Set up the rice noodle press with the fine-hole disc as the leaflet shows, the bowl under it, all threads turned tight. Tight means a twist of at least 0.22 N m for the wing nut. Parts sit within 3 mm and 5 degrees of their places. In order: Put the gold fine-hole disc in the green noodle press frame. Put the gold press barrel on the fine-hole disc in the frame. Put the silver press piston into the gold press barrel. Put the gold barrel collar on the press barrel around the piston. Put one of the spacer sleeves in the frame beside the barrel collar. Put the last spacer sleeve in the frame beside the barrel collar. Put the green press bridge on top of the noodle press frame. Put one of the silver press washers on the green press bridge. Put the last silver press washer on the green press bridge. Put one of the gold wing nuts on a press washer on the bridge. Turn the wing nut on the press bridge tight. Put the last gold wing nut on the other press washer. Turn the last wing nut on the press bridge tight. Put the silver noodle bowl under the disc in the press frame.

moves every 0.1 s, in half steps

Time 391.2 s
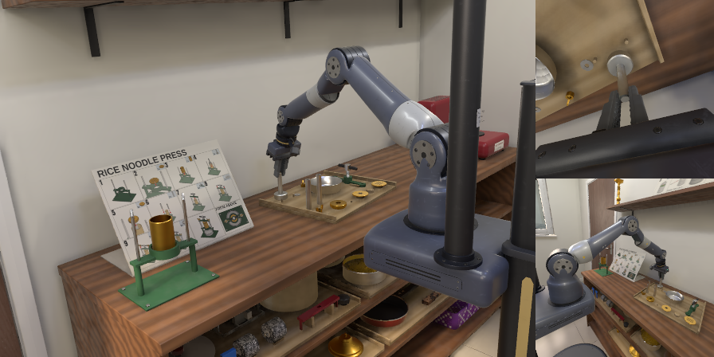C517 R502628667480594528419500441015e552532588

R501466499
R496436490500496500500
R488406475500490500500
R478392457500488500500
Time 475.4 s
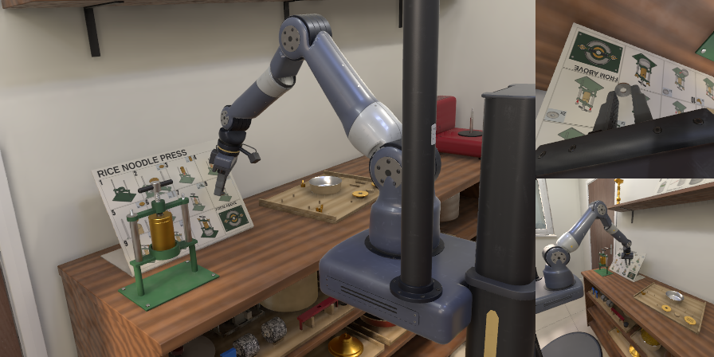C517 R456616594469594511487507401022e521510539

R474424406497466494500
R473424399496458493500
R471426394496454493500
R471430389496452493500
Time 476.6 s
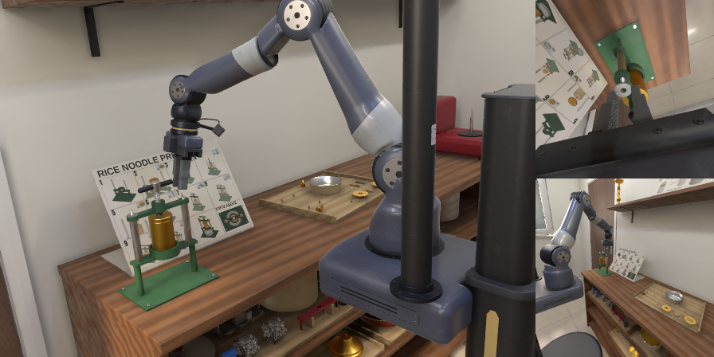C517 R440594538483598488559500419022e520500515

hold
R503498500
R503500500
R503506500
R501510499503500500500
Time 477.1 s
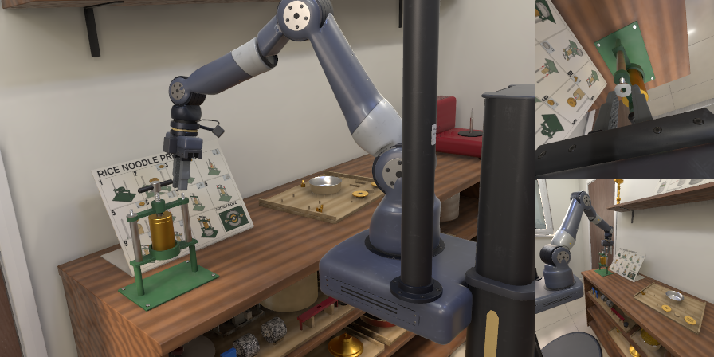C517 R440594538483598488559500419022e519500515

R501512499
R503512500
R503514500
R503516500
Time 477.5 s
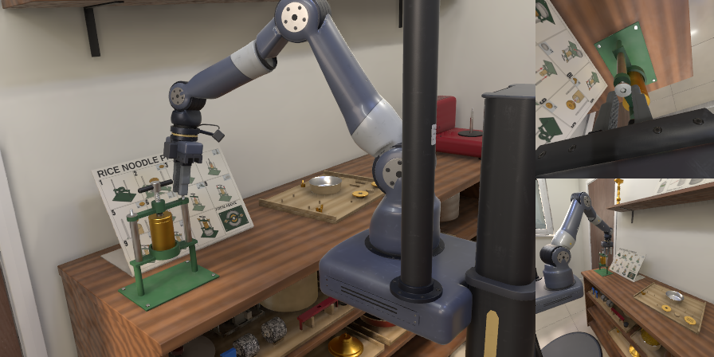C517 R440597538483598489559501419022e518500515

R503516500
R503512500
R503506500
hold
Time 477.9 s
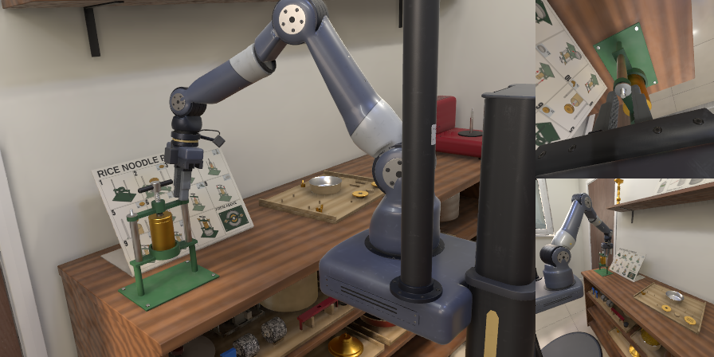C517 R440600538483598489559501419022e517501515

hold
R503498500500500500510
hold
hold
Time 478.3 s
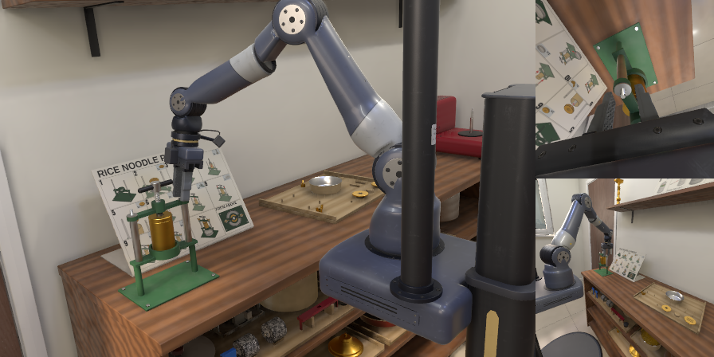C517 R440600538483598489559501419032e517501515

hold
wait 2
R506474503500506500500
R513450507501516501484
R539434518503530503500
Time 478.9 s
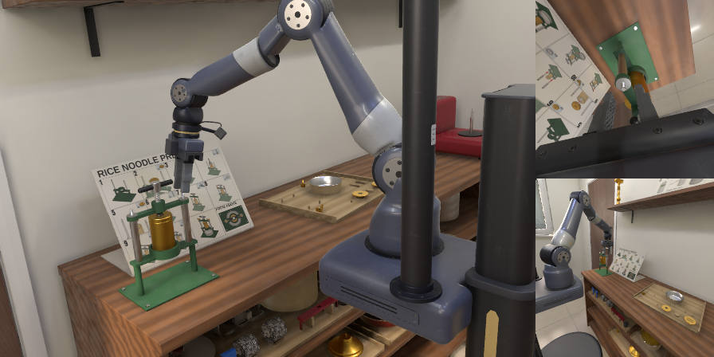C517 R442594539481598491552502414026e520499514

R566434530501542504500
R583448541503548506500
R589468549504550504500
R589484552501550504500
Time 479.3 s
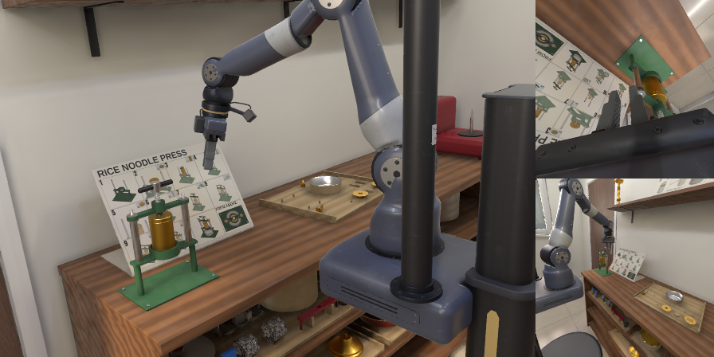C517 R460584549476597501517505402016e537491510

R586494552501552504500
R582500554501552504500
R579500554501550504500
R575498555501550504500
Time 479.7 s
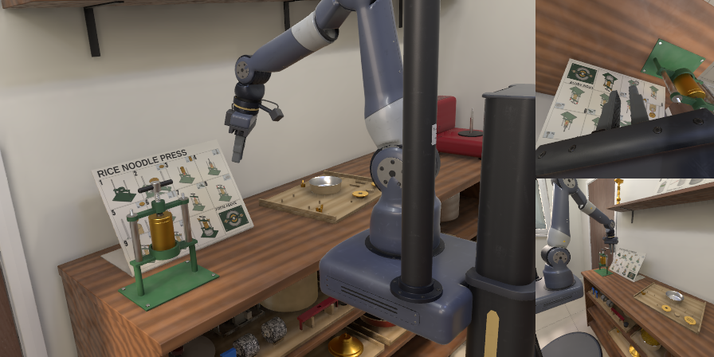C517 R477584560475596511479506402016e548487508

R573498557501552504500
R570500557501552504500
R569500558501550504500
R566502561499552504500
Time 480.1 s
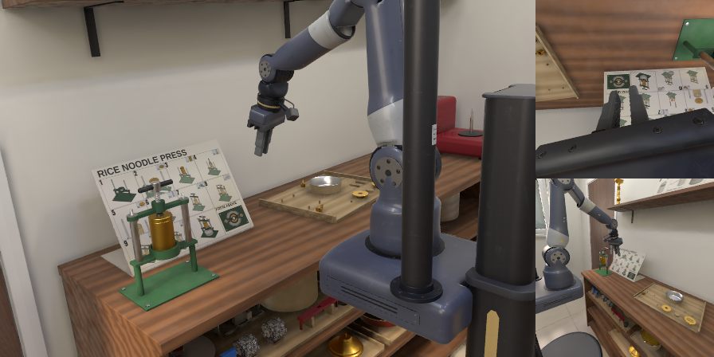C517 R492584573477595521443504418016e554486506

R565506562499552504500
R562514562497550503500
R561520561494550503500
R556526563494550503500
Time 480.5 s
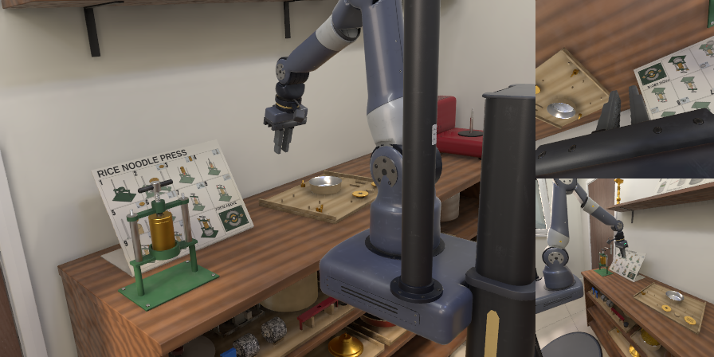C517 R505588587484595525416500446016e554487511

R553532560494550503500
R551540560492552503500
R548546557489550503500
R545550557489550503500
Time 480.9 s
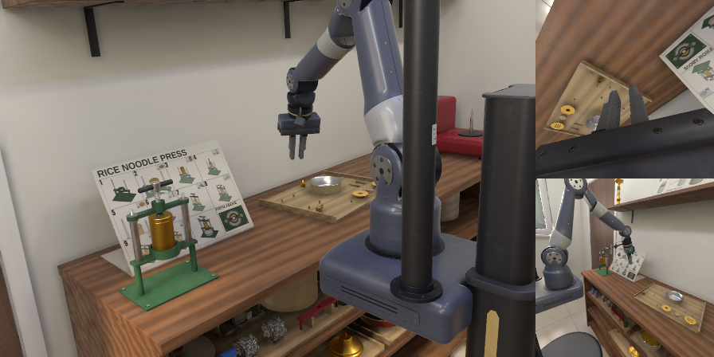C517 R516597600491597523402495482016e551491523

R543552556487550502500
R542558554486550500500
R539562554486548500500
R538566556484548502500
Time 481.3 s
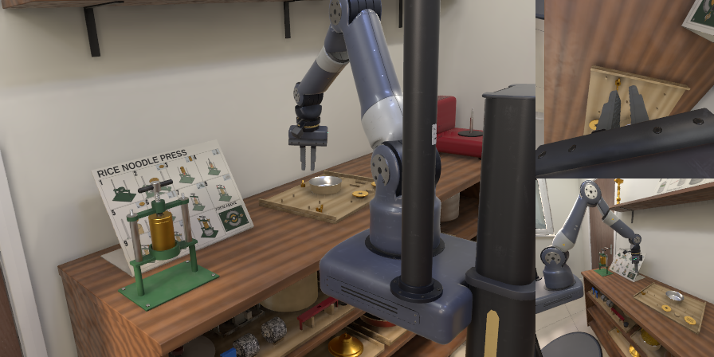C517 R524610612497599514402494520016e549498539

R536570557483548500500
R534574555484548499500
R531578552486546500500
R523570539489536500500
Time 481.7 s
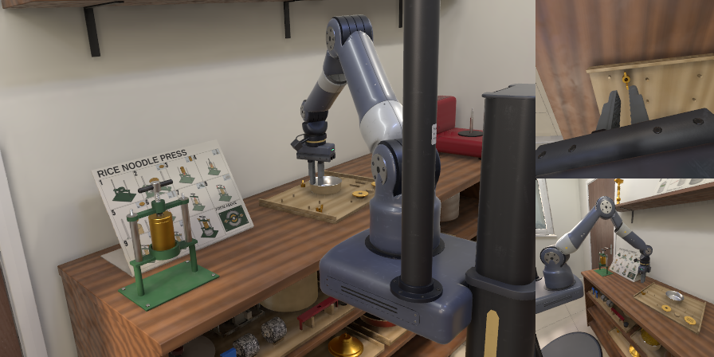C517 R531626624500600502415499553016e548513558

R515560525494526500500
R506532511497514500500
R503510503500504500500
hold
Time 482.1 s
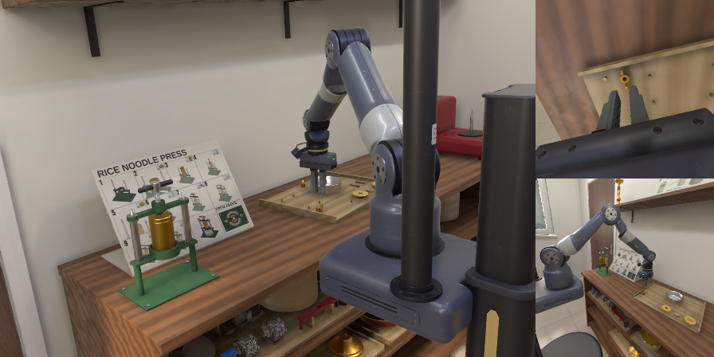C517 R532633627500600500420500560016e548520564

hold
hold
hold
R501526499500502500500
R501554499
